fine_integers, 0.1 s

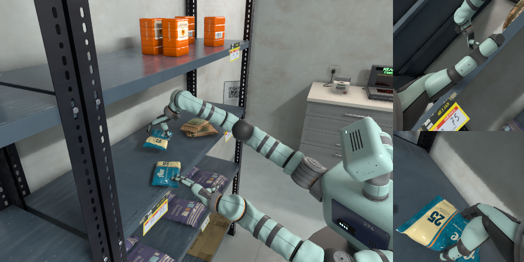R 579 -658 1090, 7 5 -100, 78 -63 2, 61, tips 12 -4 104, 18 70 105, 4 69 106. L 601 -355 998, 38 -65 -66, -34 57 -75, 81, tips 103 -1 26, 21 -117 85, 3 -121 93. Camera 928 311 1592, -44 -79 -42, -88 48 0
57894,-65774,109029,-28180,-13508,-1324,6075,1239,-397,10385,1784,6982,10533,384,6893,10581,60136,-35538,99752,-7047,25914,-11668,8060,10251,-111,2638,2150,-11738,8516,298,-12061,9286

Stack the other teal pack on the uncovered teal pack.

57914,-65781,109042,-28176,-13506,-1326,4567,1247,364,10491,1722,6349,10510,384,6605,10495,60122,-35558,99590,-7067,25975,-11589,8060,10249,-97,2613,2173,-11643,8602,325,-11622,9620
